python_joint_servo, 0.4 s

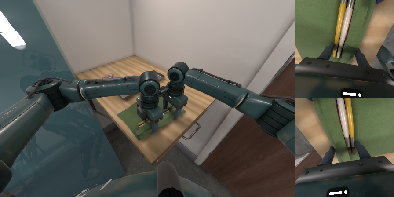R joints 74 18 -76 84 74 -97 -69, 490 -45 837, 0 0 -100, 73 69 0, 64. L joints 76 24 -82 105 79 -95 32, 407 47 838, -1 0 -100, -74 -67 1, 65. Torso joints 316. Base. Head 8 42. Camera 112 12 1251, 74 10 -67, 14 -99 0
right.servo_j([1.299, 0.308, -1.334, 1.470, 1.297, -1.692, -1.213])
right.gripper.move(0.064)
left.servo_j([1.332, 0.424, -1.440, 1.829, 1.375, -1.652, 0.553])
left.gripper.move(0.065)
torso.move(0.316)
base.move(0.000, 0.000, 0.000)
head.move(0.139, 0.731)

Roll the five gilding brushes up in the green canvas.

right.servo_j([1.296, 0.313, -1.334, 1.480, 1.297, -1.692, -1.211])
right.gripper.move(0.062)
left.servo_j([1.331, 0.421, -1.440, 1.831, 1.374, -1.652, 0.558])
left.gripper.move(0.063)
